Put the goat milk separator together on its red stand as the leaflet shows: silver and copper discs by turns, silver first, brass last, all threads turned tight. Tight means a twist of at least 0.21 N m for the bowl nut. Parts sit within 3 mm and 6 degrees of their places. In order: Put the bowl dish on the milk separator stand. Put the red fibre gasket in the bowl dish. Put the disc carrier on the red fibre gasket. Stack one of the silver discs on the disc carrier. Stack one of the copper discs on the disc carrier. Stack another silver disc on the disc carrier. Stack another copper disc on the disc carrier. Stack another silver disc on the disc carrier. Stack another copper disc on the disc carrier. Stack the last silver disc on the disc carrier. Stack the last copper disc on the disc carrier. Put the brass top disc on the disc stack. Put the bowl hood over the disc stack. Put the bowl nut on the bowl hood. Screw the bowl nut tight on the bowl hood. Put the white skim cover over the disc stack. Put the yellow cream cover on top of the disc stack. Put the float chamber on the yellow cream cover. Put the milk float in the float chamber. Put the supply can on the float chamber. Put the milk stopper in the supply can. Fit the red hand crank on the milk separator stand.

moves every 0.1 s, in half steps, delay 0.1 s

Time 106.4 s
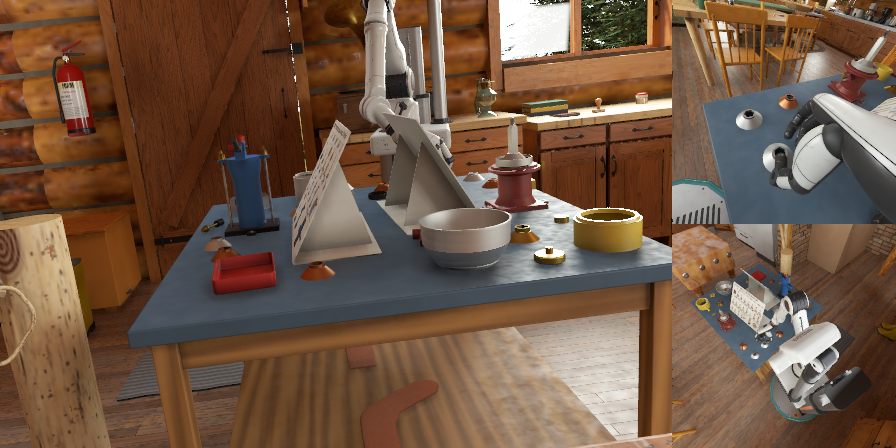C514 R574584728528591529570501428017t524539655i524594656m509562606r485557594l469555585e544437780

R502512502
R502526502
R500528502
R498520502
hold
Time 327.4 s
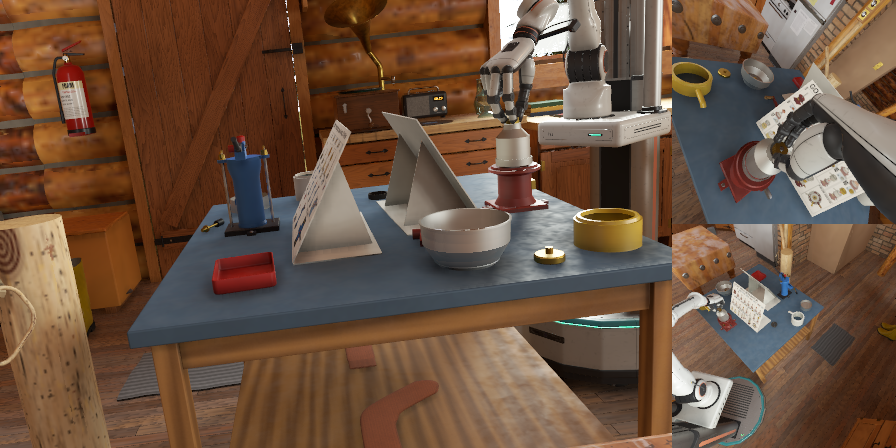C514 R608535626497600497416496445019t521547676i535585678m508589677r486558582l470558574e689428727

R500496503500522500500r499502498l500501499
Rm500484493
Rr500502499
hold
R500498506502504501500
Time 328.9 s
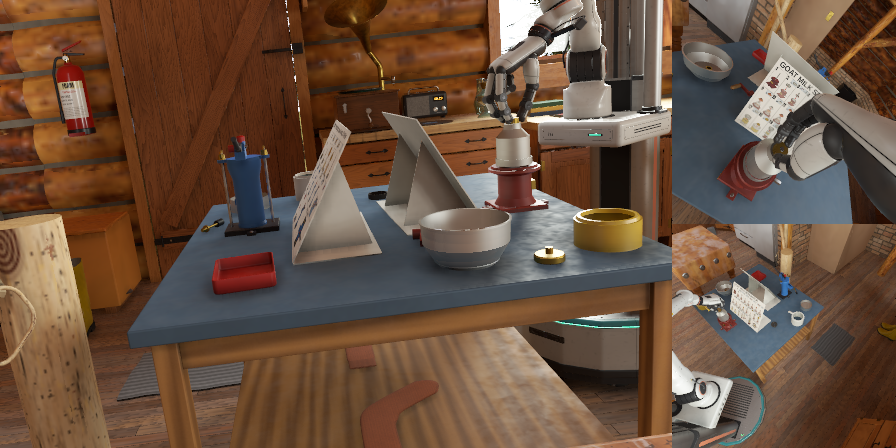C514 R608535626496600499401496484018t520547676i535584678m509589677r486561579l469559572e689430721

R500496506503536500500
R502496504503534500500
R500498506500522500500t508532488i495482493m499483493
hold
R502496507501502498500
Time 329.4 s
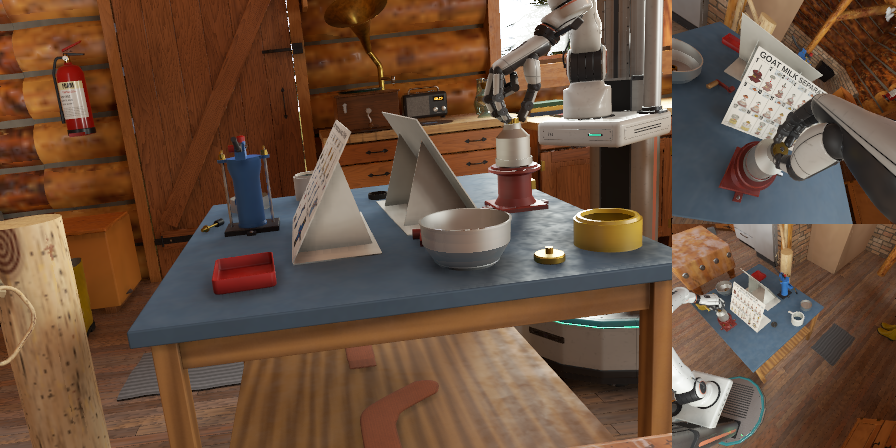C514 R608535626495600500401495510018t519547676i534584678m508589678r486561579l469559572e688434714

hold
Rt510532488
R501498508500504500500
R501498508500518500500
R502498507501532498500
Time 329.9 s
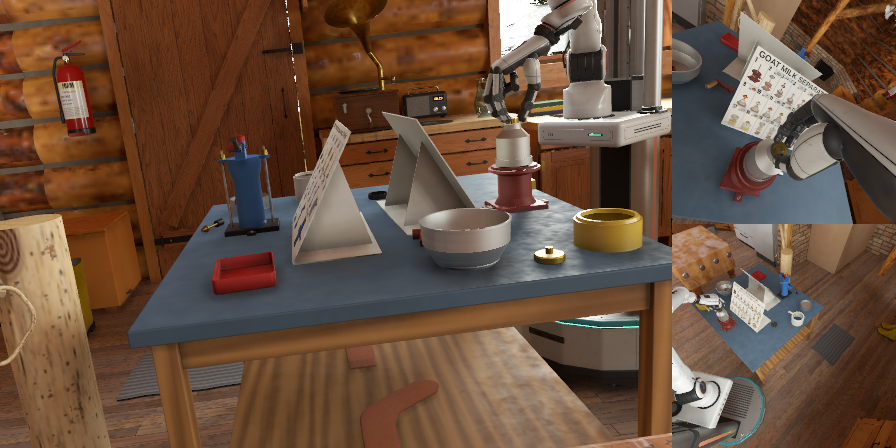C514 R608535626495600500401495513018t520547676i534585678m508589678r486561579l469559572e687435713

R502498507501538498500
R502498507501536498500
R503498508501524498500
hold
hold
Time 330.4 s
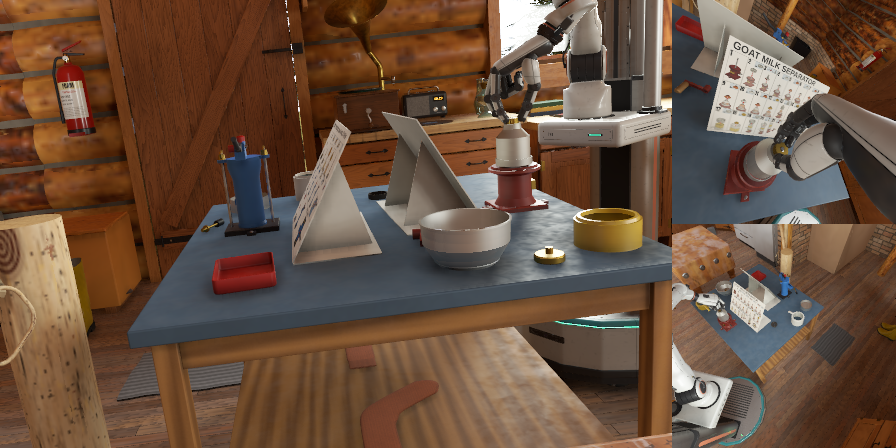C514 R608535626496600501407496537019t519547676i534585678m508589678r486561579l469559572e685439707

Rt511533488
R502498507500504500500
R502498507500518500500
R502498507501532498500
R502498504501538498500
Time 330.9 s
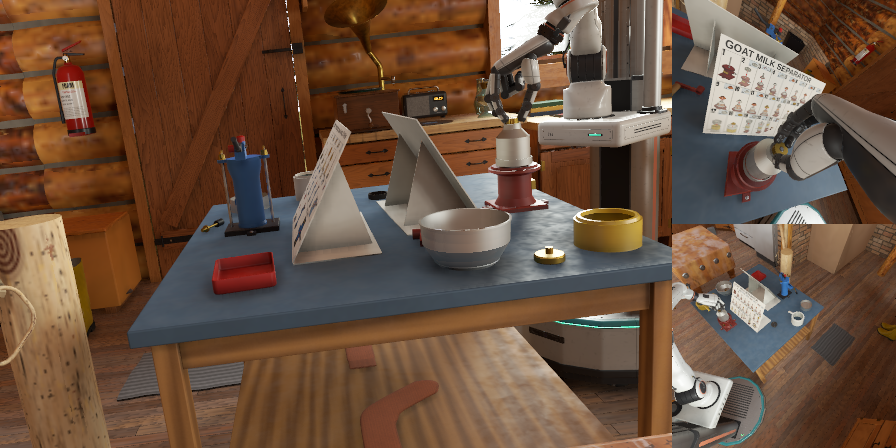C514 R608535626496600501412495548019t520546676i534585678m508589678r486561579l469559572e684442704

R503498505501536498500
R505500507501524498500
Rt504532487m500483492
hold
hold
R503500508500518497500
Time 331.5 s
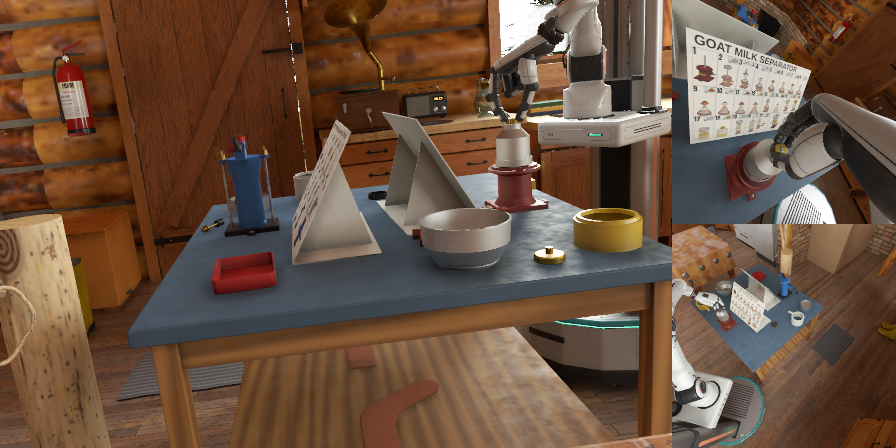C514 R608535625496600502421495562018t525548676i534584678m508589678r486561579l469559572e682446699

R503500508500534497500t503531487
R503502508501538498500
R506510508503536497500t497522491i498490496m500486494
R508512507501524496500
hold
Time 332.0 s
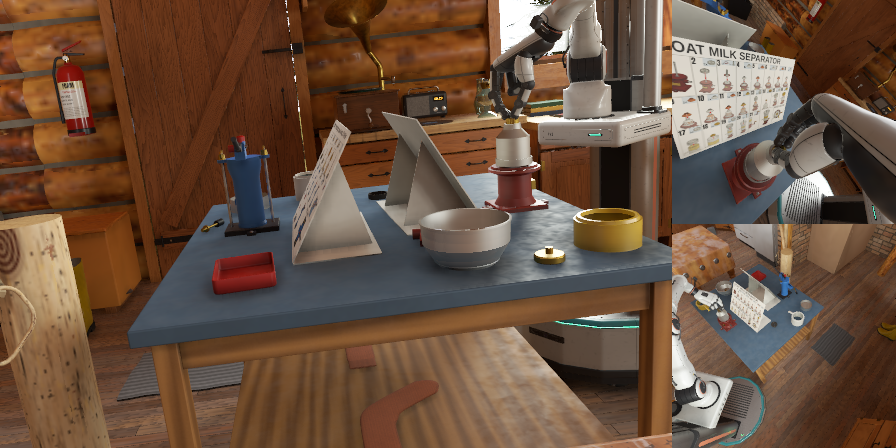C514 R607533625496600503441495580006t525555674i532578676m509588677r486561579l469559572e678455693

Rt500524490
hold
Rt500522491
Rt499512495i499498498m499492496r500499502l501499502
Rt497493501i501511501m499503499r500497509l501498504
Rt496480503i502519502m499511501r500498508l501497510
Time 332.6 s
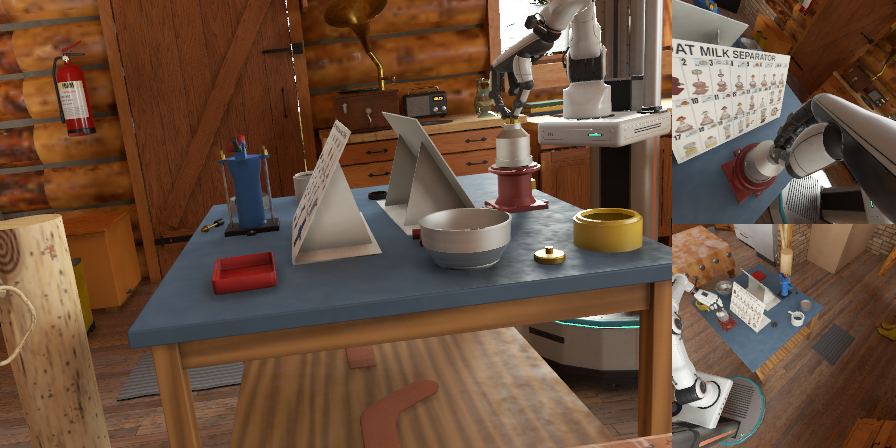C514 R607533625496600502442496581007t526555674i532579675m509588677r486560581l469559573e678455693

R506512508503500497500t495477504i501519503m500513502r500499505l500498506
Rt494476503i500512501m500509501r500500503
R502500501t498492500i500504500m500502500r500500503l500500503
Rt500500499r500500503l501499503
Rt501503500r500500503l501500503
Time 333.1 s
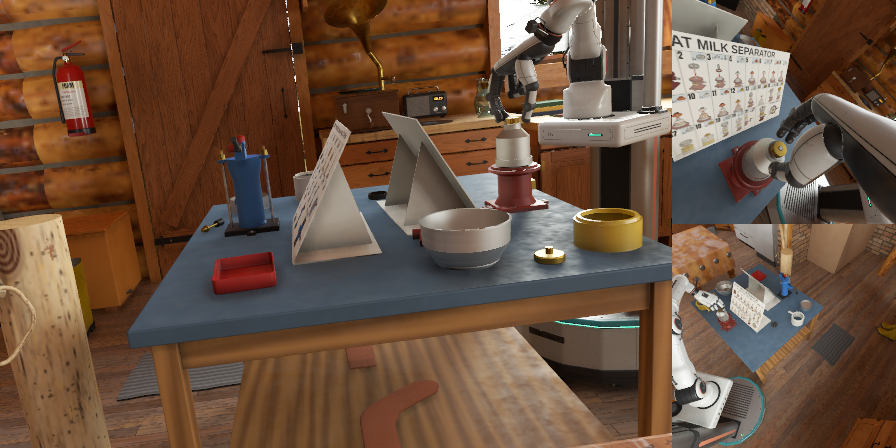C514 R608535626497600503442496582049t521530677i534600678m509600678r486558590l469556582e678455692

Rr500500503
Rt500501500r500499502
Rt500501500
hold
R500498503500496500500
R500498503500478500500
R500498503500456500500
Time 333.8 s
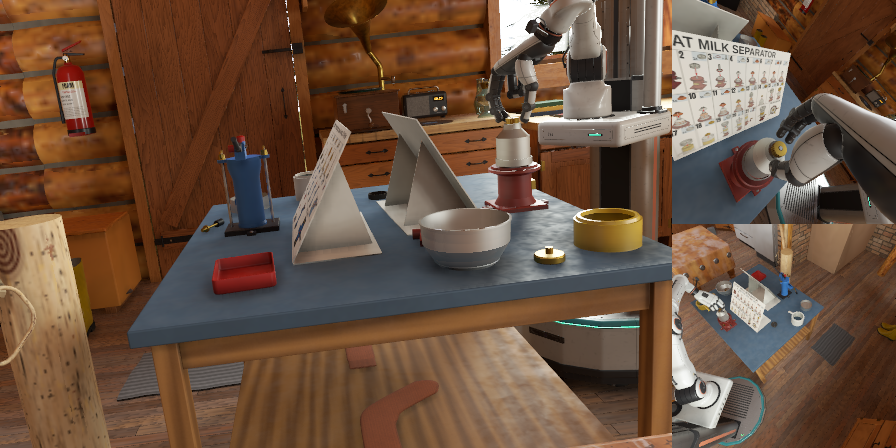C514 R608535626497600504441496581045t521533677i534600678m509600678r486557594l470556584e678455692

R502496504499438502500
R505496504499426502500
R506494505499418502500
R505494504499416502500
R503496505497418500500
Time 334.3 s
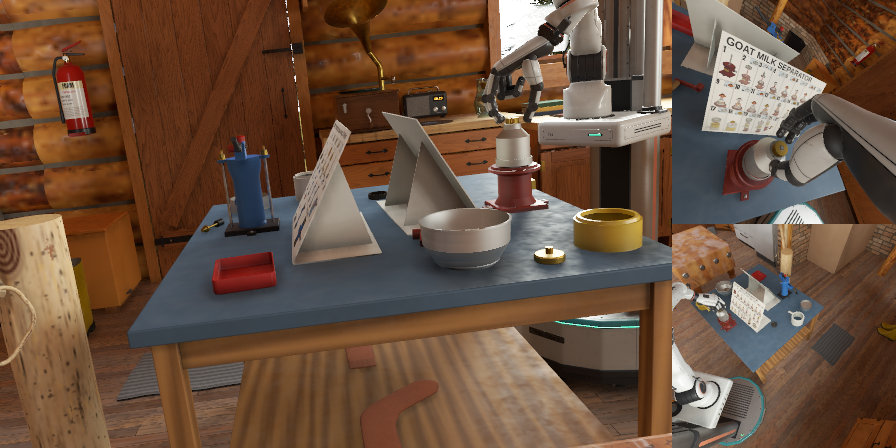C514 R608535626496600502403496526045t521533677i534600678m509600678r486557594l470556584e687436711

R502496507497416500500
R502494507497424500500
R499494507497440500500t500501500
R496496507497462500500t500505500i500496500m500496500
hold
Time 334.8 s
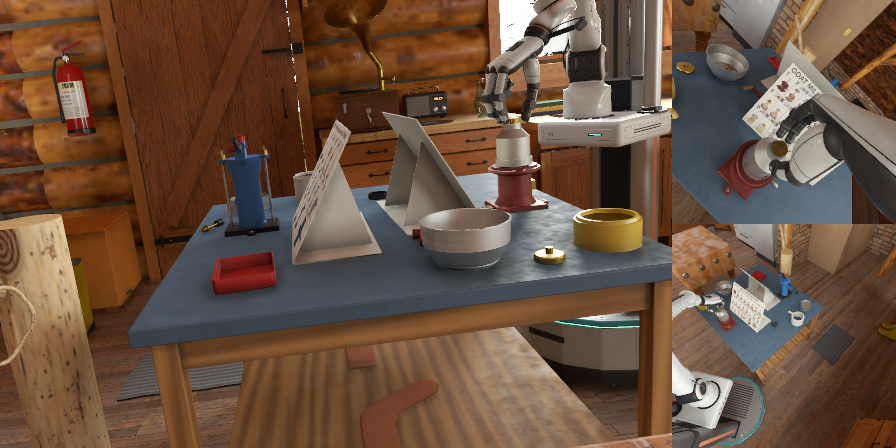C514 R609535627496600500408496460044t521534677i534600678m509599678r486557594l470556584e689429726

R500496503497498500500t500504500i500496500m500495500
Rt500504500i500496500m500496500
Rt500504500i500496500m500496500
Rt500504500i500496500m500496500
Rt500504500i500496500m500496500
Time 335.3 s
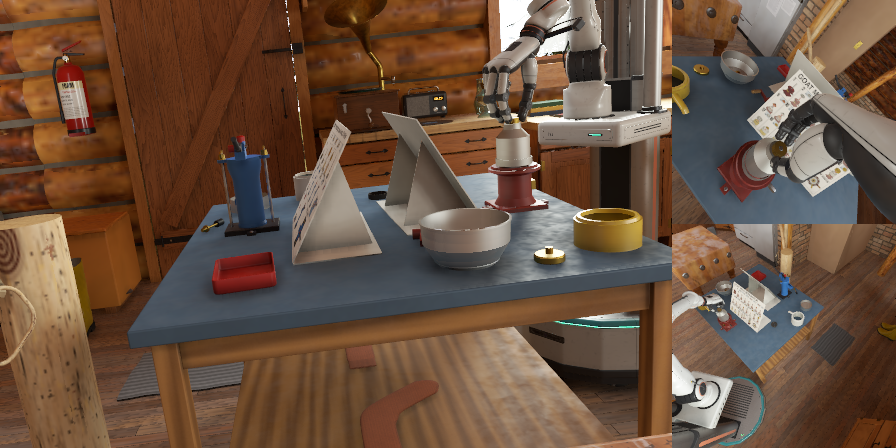C514 R608535627496600498410496457029t522541677i534592678m509592678r486557594l470556584e689428726

Rt500504500i500496500m500495500
Rt500504500i499500500m500501500
Rt500501500i499499500m500499500
Rt501514496i499493498m500492497r500501498l500500498
Rt502524491i498487496m500486494r500500496l501500496
Rr500500496
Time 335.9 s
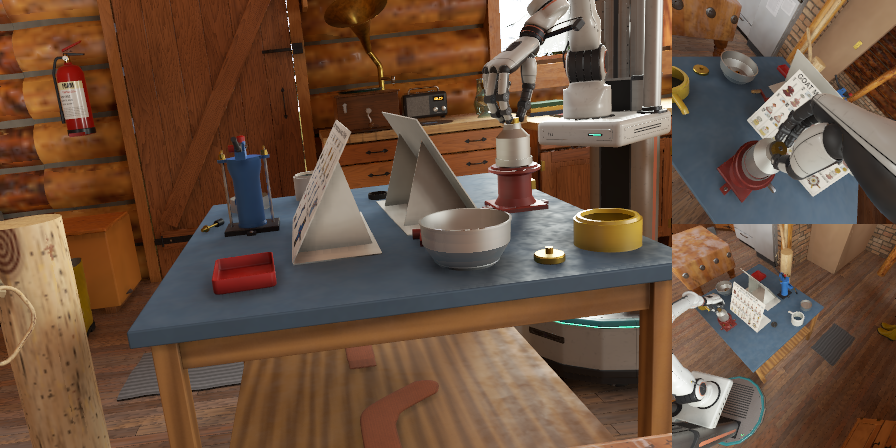C514 R608535627496600498410496457022t522546677i533590678m509589678r486557593l470556584e689428726

Rt501523492i498487496m499487495r500500496l501501496
Rr500500496l501501496
Rr500500496
Rr499501496l500501497
Rr499501496l500501497
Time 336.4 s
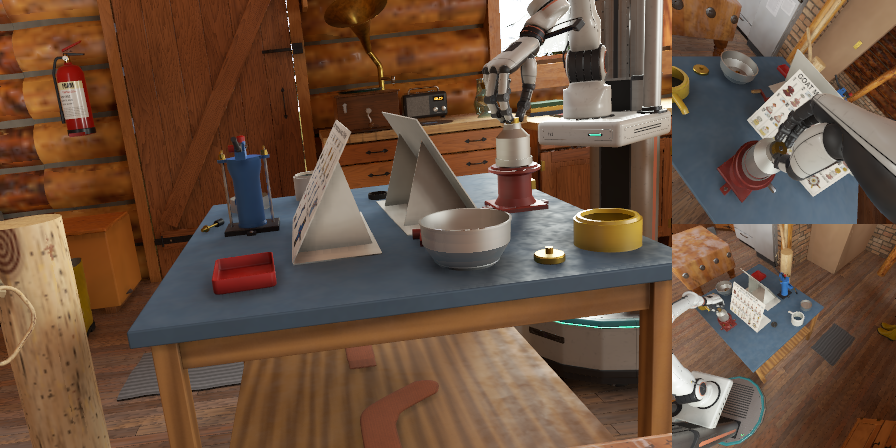C514 R608535627496600498410496457020t522547676i534589678m508588678r486557586l470557577e689428726

hold
R502498504500518500500r500501497l500501497
R502498501500542500500
R502496501500538500500t502525491i498486496m500487495r500502498l500501498
Rt505529490i498486496m500485494
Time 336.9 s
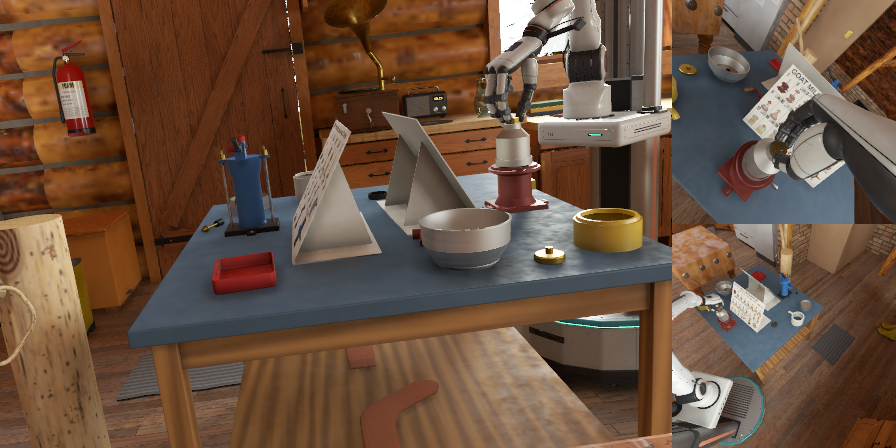C514 R608535626496600499403496475019t519547676i534588677m508588678r486558581l469559573e689430722

R500498506500504500500t506526491i498488496m500486494r499502499
Rt507529490i497487496m499484493r499502499
Rt508532488i496485495m499482492
Rt508533488
R502498504500508500500
R502498504500520500500
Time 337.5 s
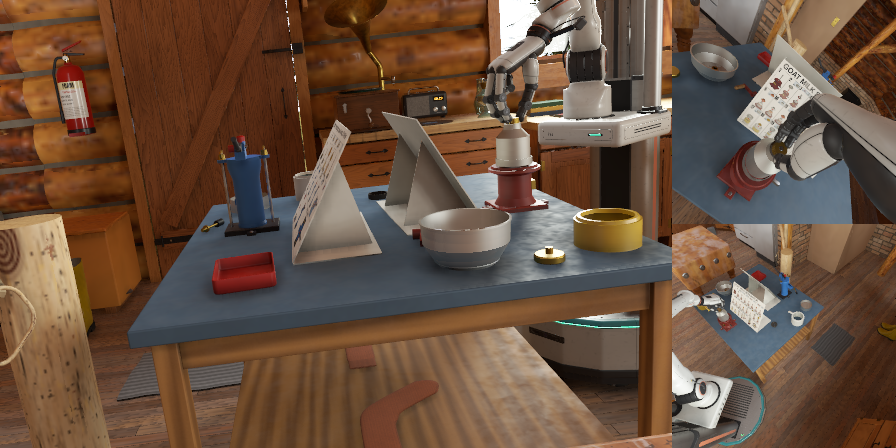C514 R608535627496600499402496479019t519548676i534587678m509588678r485561580l469559572e689430722

R500498503500528500500
R502498504501528498500
R500498506501520498500t512533488
hold
R500498506502504501500
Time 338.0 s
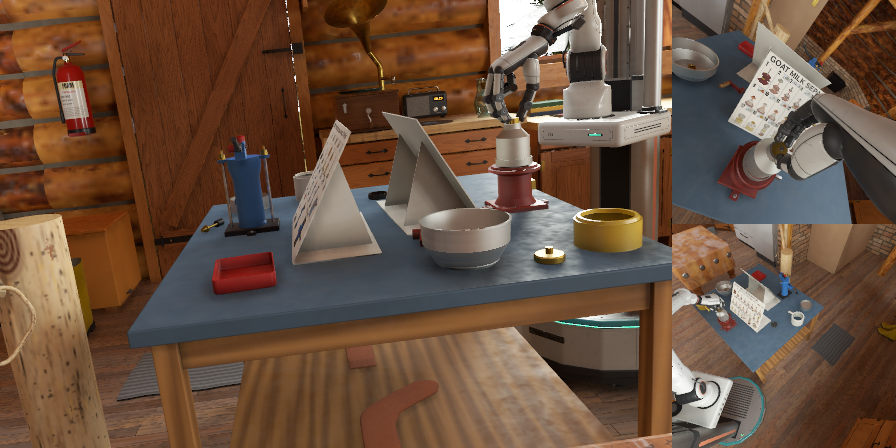C514 R608535626496600499400496498019t516548676i534587678m509589678r485561580l469559572e688432718

Rt514533487i497484494
hold
hold
R500498503498514499500
R500498503498530499500t514533487
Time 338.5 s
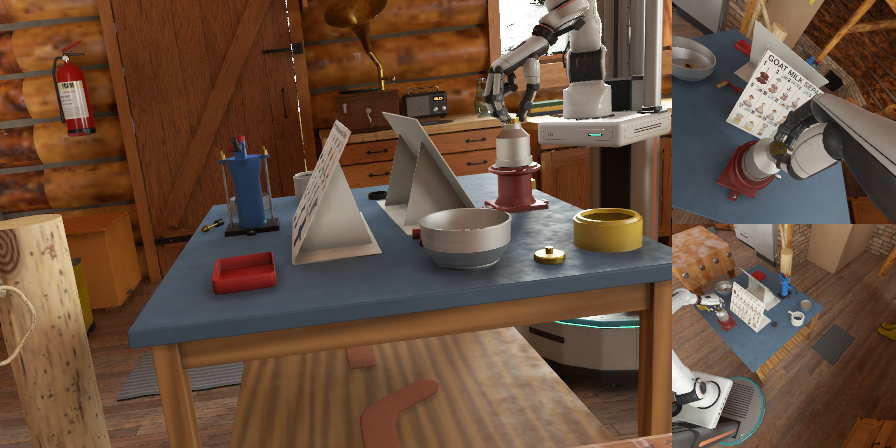C514 R608535627495600500400495500018t517548676i535587678m508587678r485561580l469559572e688433717

R502496501500528500500
Rt516533487i495483494
hold
R500498503500504500500
hold
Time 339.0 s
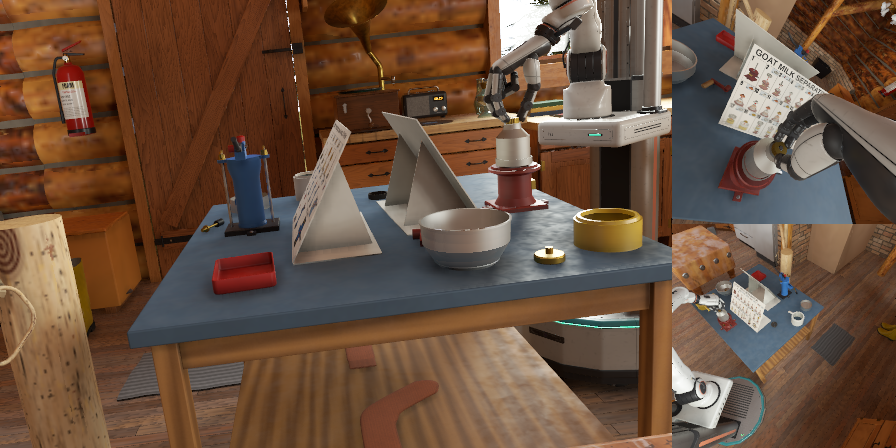C514 R608535626495600500401495513018t517548675i535587678m508588678r485561580l469559572e688434714

Rt516530489i496484494m499485493
Rt508514496i498493498m500493497
Rt500499500i500501500m501500500
Rm501501500
Rt500499500i500501500m500501500
Rt501499500i500501500m500502500
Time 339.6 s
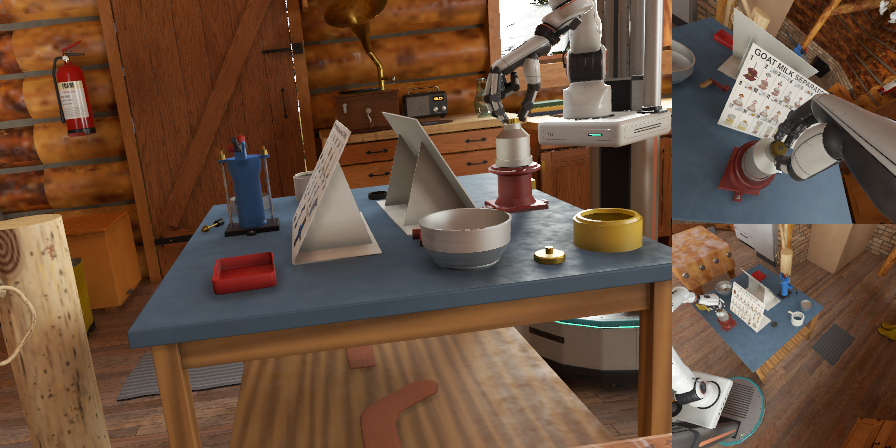C514 R608535627495600501401495515023t516546676i535590678m509590678r485561580l469559572e687435713

Rt501497500i500503500m500504500
Rt503488501i499510500m500510500r500497504l501498505
Rt504488501i499510500m500509500r500497509l500498505
Rt503492500i499505500m500505500r501497509l500497508
Rt502498500r501500503l500499505
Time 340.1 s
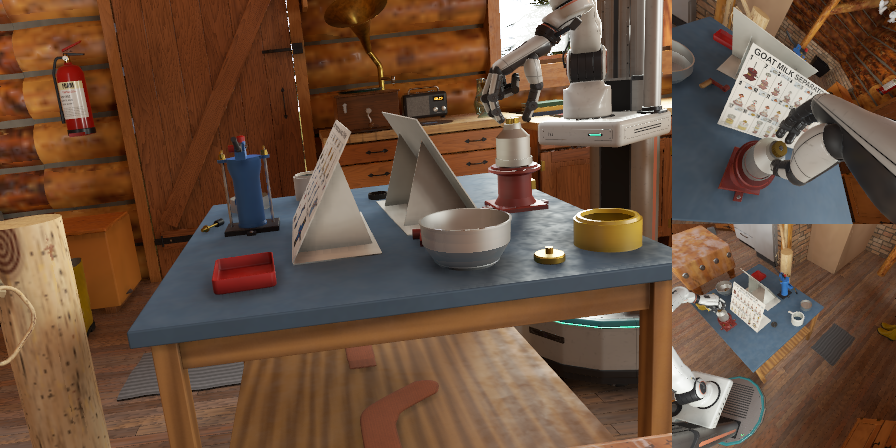C514 R608535626495600501401495515045t520533677i534600678m509600678r486557588l469557578e687435713

Rr500500503l500501504
Rr500500503l501500502
Rl501500502
Rr500500503
Rl501499502
hold
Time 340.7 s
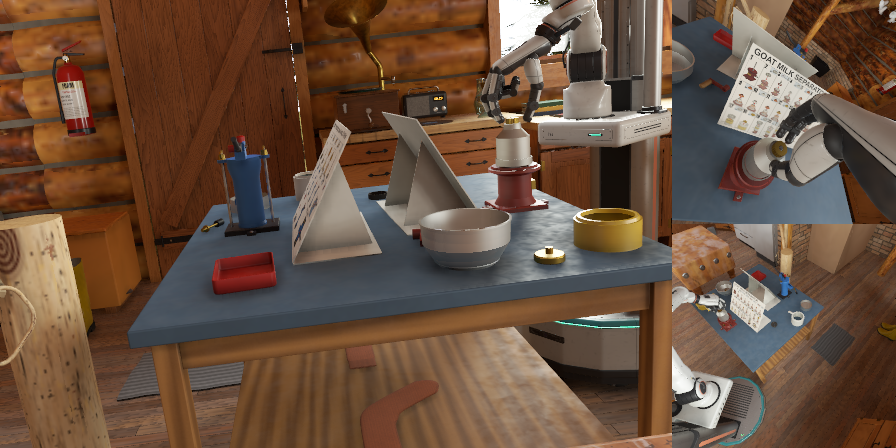C514 R608535626495600501401495515045t521533677i534600678m509600678r486557593l469556583e687435713

R502496504
R500480506
R499458510t501499500i500501500m500501500
R494460540500498500500t501493500i500507500m500506500
R490482579t500488500i500512500m500512500
R483500602500498497500t500484500i500515500m500515500
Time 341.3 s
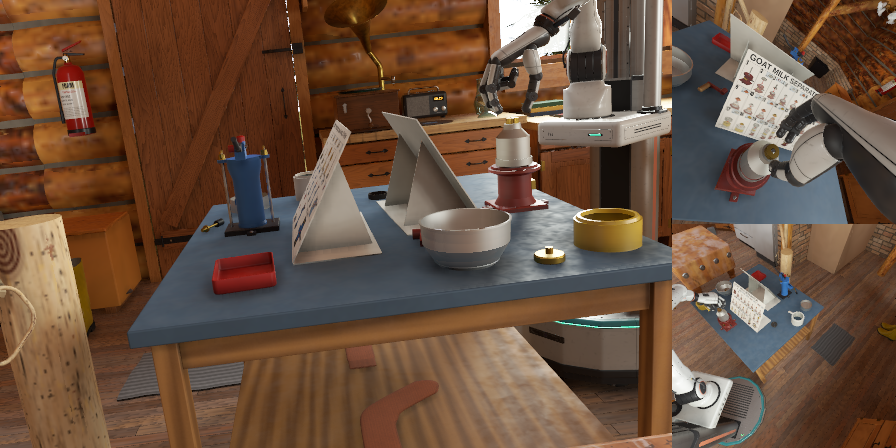C514 R608529630495600501401495514050t522531677i534602678m509602678r486557594l470555585e689432717

R478504605500496497500t500483500i500516500m500516500
R474508604t500483500i500516500m500516500
R468510604501498498500t500483500i500517500m500517500
R463512601501496498500t500483500i499515500m500517500
R458512598t500486500i499516500m500517500
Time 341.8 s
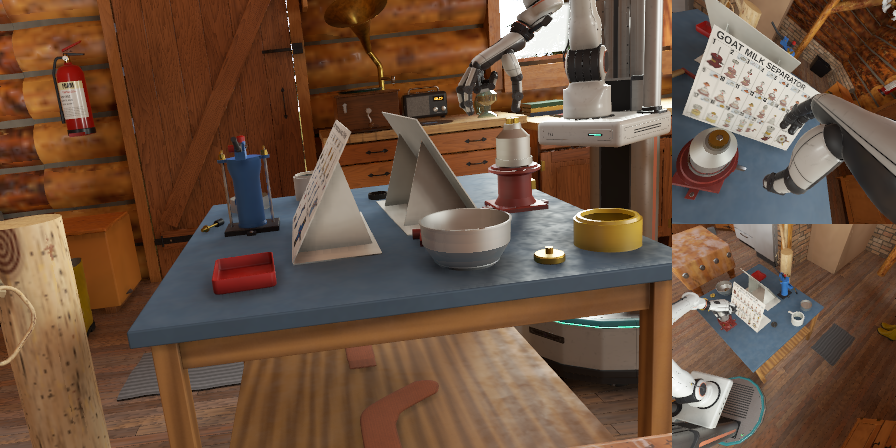C514 R602531657497600500401497511103t521504677i534629678m509629678r486557594l470555585e693425735

R452512593502498501500t500489499i500512500m500512500
R446514591502498501500t500494499
R435514584500498500500
R428512575500496500500
R420512568
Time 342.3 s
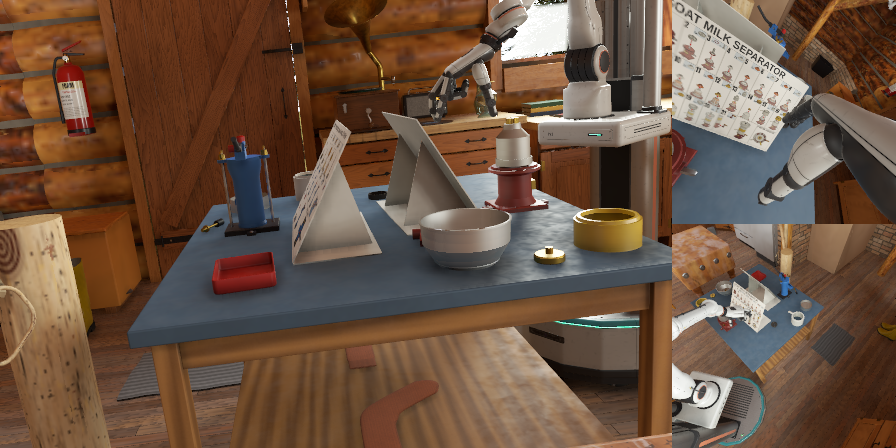C514 R588535682499600499400499508136t521487676i534645678m509646678r486557594l470555585e693423743

R417512563502498501500
R412514562502498501500
R413512557502498501500
R422510551
R434508540500498503500
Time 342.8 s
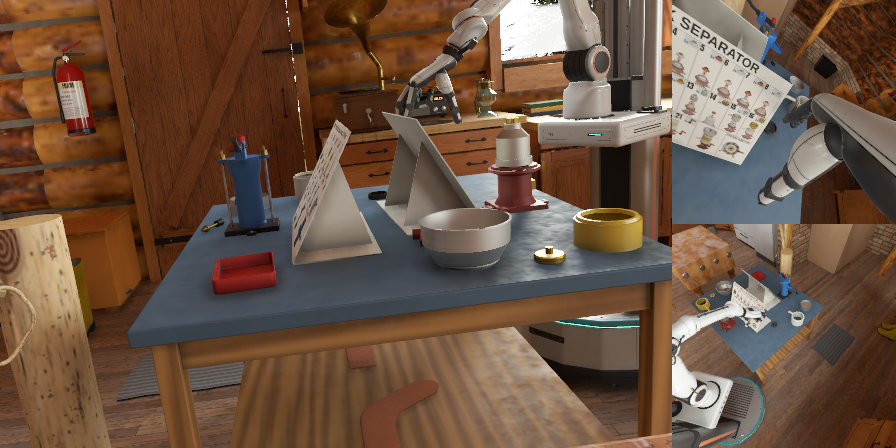C514 R565539700500600500400500504136t521487676i534645678m509647678r486557594l470555585e681426743

R459504526
R484500510
hold
hold
hold
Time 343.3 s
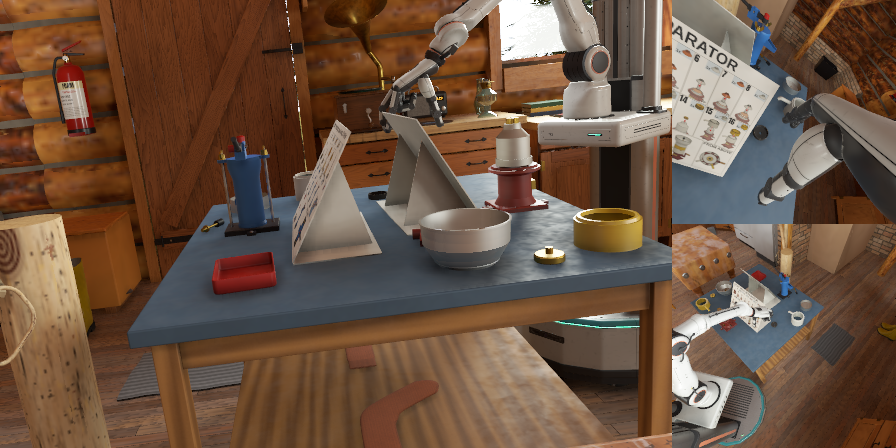C514 R556541706500600500400500504136t521487676i534645678m509647678r486557594l470555585e675429743

R502498501
hold
R503498500
hold
hold
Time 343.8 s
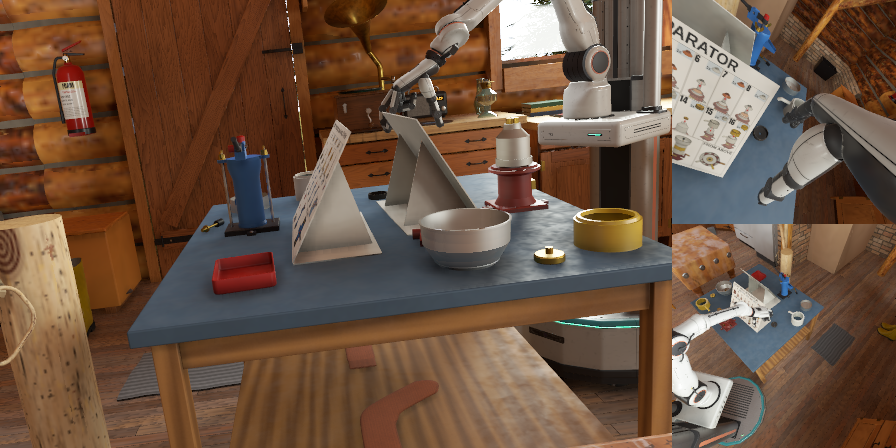C514 R556541706499600500400499503136t521487676i534645678m509647678r486557594l470555585e675428743

hold
B499499501
B497492504
B494480511
B490467518
B486457523
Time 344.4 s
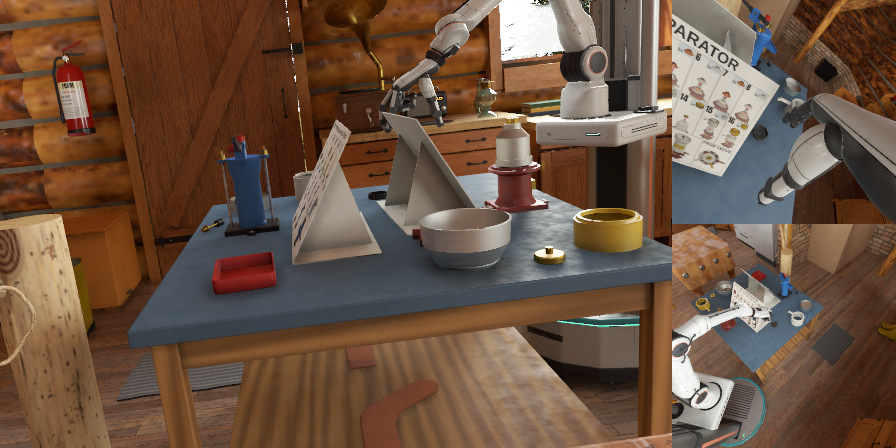C514 R555541707499600500400499501136t521487676i534645678m509647678r486557594l470555585e674428746

B483449527
B482444530
B482441532
B482441532
B482444531
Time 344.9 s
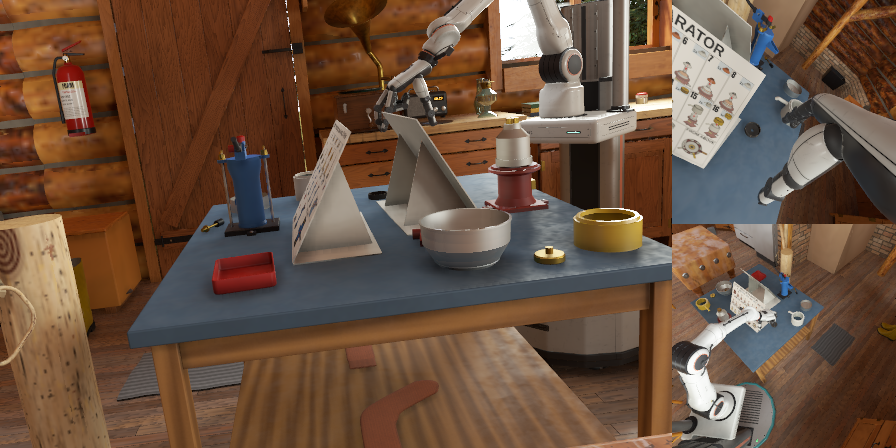C514 R552541719499600500400499490136t521487676i534645678m509647678r486557594l470555585e667428769

B484451527
B487458523
B490469517
B494481511
B497491505
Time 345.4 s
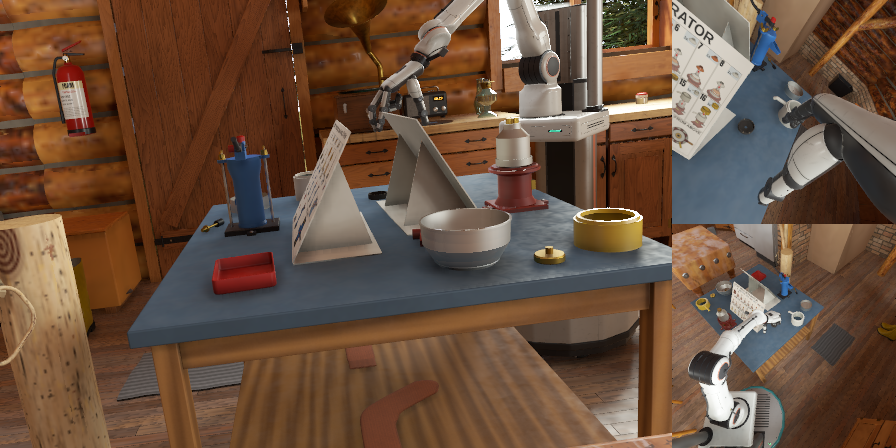C514 R549541728499600500402499481136t521487676i534645678m509647678r486557594l470555585e657428790

B500488506
B501474514
B501461521
B500457522
B500464519
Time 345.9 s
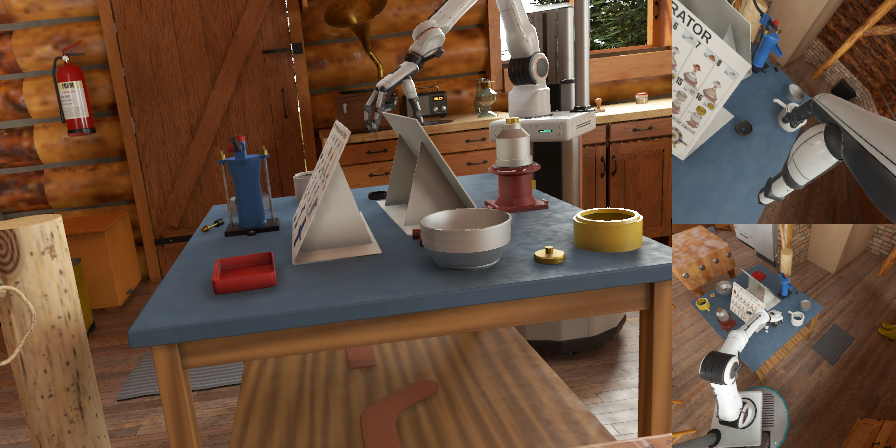C514 R544541729499600500403499477136t521487676i534645678m509647678r486557594l470555585e651428795

B500477513
hold
hold
hold
hold
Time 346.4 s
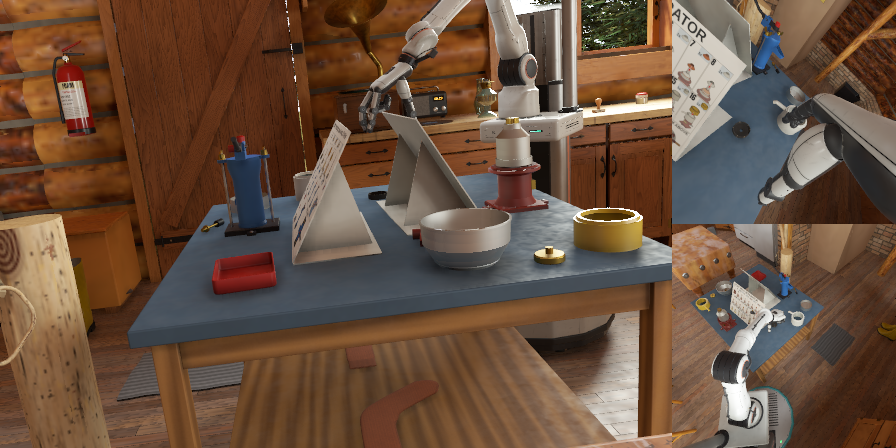C514 R541541729499600500404499474136t521487676i534645678m509647678r486557594l470555585e644428801

hold
R473508502
R444518502
R419528503500498500500
R408530503500498500500
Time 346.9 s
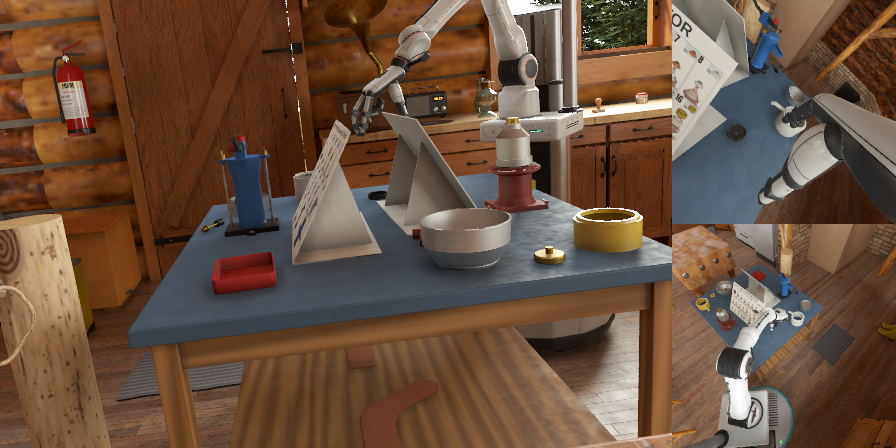C514 R530545730500600500404500473136t521487676i534645678m509647678r486557594l470555585e636433797

R402530505
R400530506498498501500
R400530506
R399532504
R399532504499498503500
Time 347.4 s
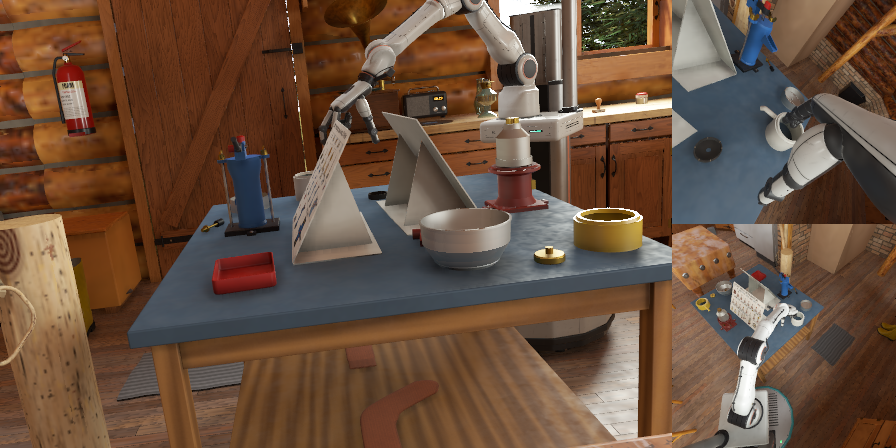C514 R506553730502600500404502471136t521487676i534645678m509647678r486557594l470555585e620444792

R400532506
R402534505
R403536504
R426530502498500504500
R448520504
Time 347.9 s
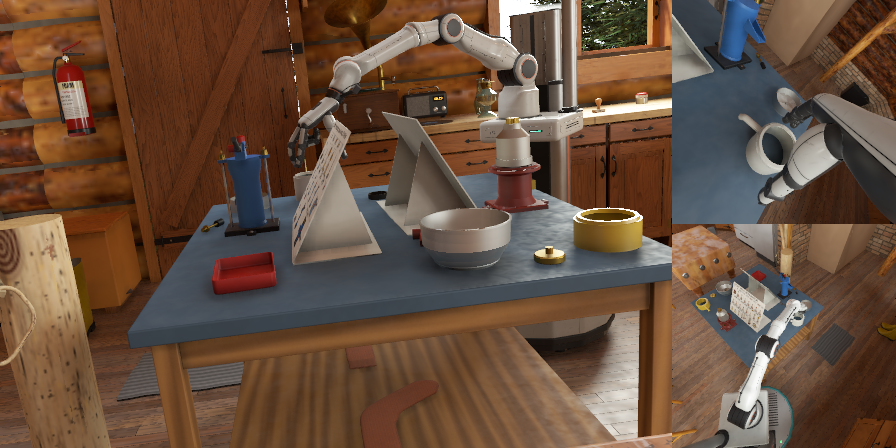C514 R478564732503600501405503470136t521487676i534645678m509647678r486557594l470555585e598474788

R471510502
R487504501
R494500499
hold
hold
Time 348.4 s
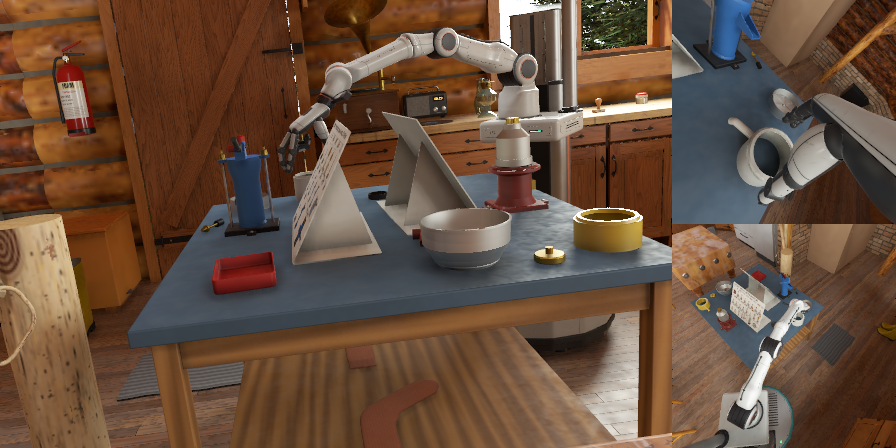C514 R473566732501600500405501470136t521487676i534645678m509647678r486557594l470555585e595480788

hold
hold
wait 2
R504496500
hold
hold
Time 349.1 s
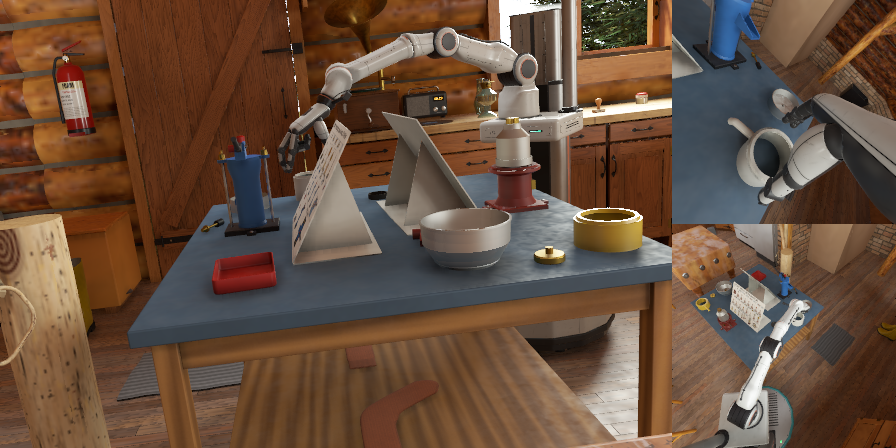C514 R473566732501600500405501470136t521487676i534645678m509647678r486557594l470555585e595479788

hold
R503522498501498502500
R507544496
R508552497
R502536499
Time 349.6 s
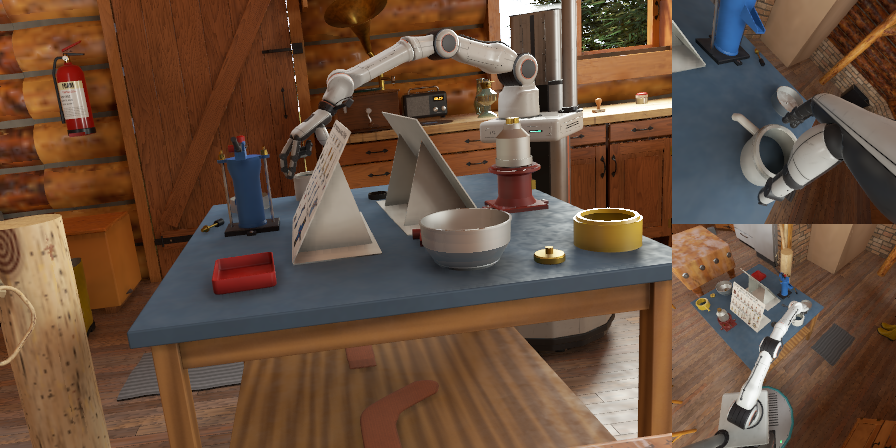C514 R474573731500600501405501469136t521487676i534645678m509647678r486557594l470555585e595482787

R501518502
hold
hold
Rt500505501i500499500m500498500
Rt500507501i500497500m500496500
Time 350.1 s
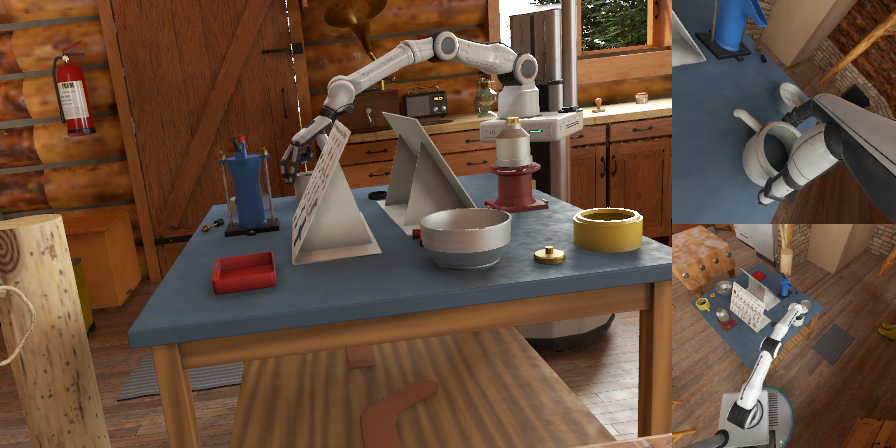C514 R474576731500600500405500469135t521488676i534643679m509646678r486557594l470555585e594483787

Rt500506500i500499499
Rt500504500i500506498m500496500
Rt500501500m500496500
Rt500499500m500496500
Rm500496500
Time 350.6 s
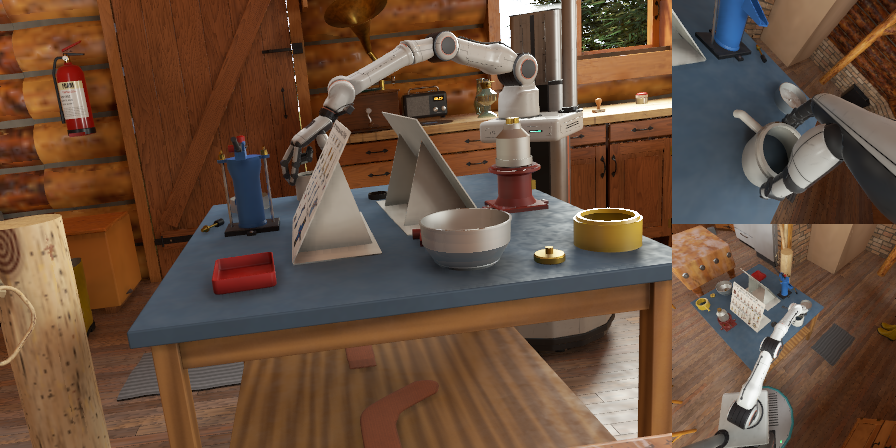C514 R474576731500600500405500470125t521494677i533641679m509639678r486557594l470555585e594483787

Rm500496500
Rm500496499
Rm500496499
Rt500501500m501500500
Rt500507501i500503499m500498500r500500499l500500499
Rt500513502i501500500m500495500r500500496l500500496
Rt500516502i500498500m500492500l501501496
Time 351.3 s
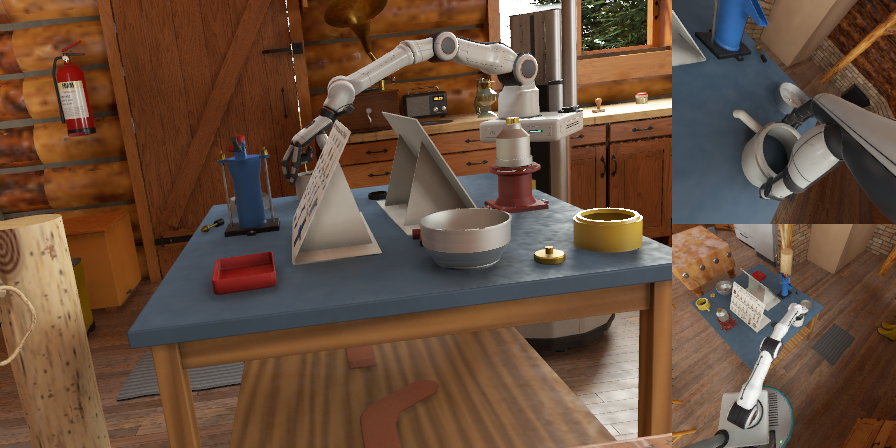C514 R474576731500600500405500470121t521495677i533640680m509635678r486557593l470555584e594483787

Rr500500496l501501496
Ri500499500m500491500r499500496l501501496
Rr499500496
Rr500501496l500501497
Rr500501496l500501497
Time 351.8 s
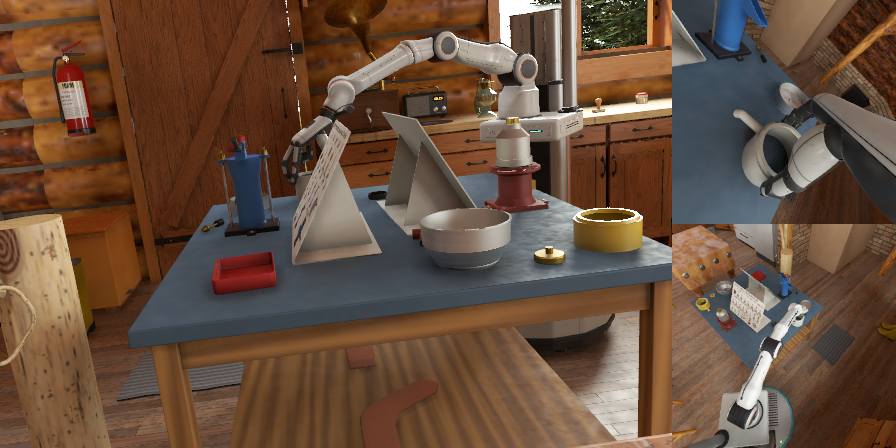C514 R474576731500600500405500469118t522497677i533638680m509634678r486557586l470557577e594483787

R503496501
R503482501r500501497l500501497
R503466501
R503448501t500514502r499502498l500501498
R503442501
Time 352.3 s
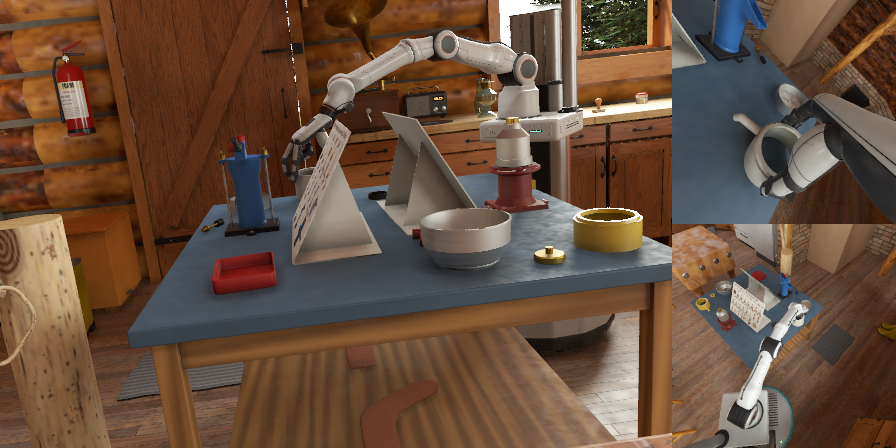C514 R474572731500600500405500470117t522497677i533637680m509634678r486559581l469559573e595480788

R502458499i499503499r499502499
hold
hold
hold
hold
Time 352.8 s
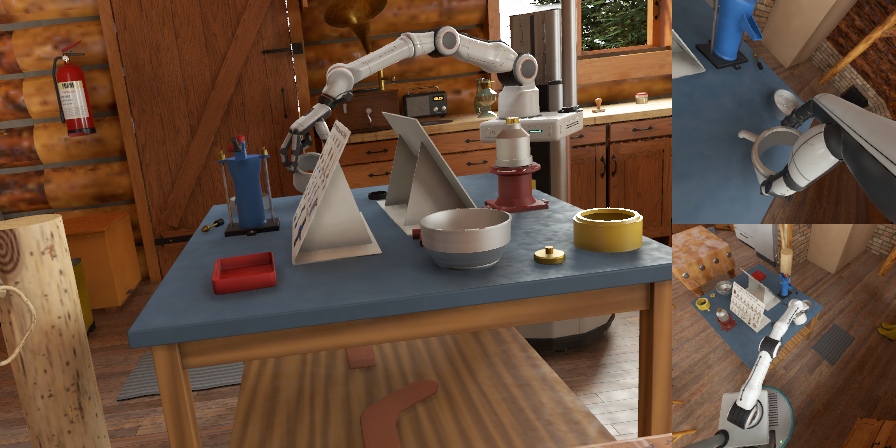C514 R474566731500600501405501470116t522498678i533635681m509635678r485560580l469559572e596479788

hold
B501503498
B503512493
B505525487
B508538480
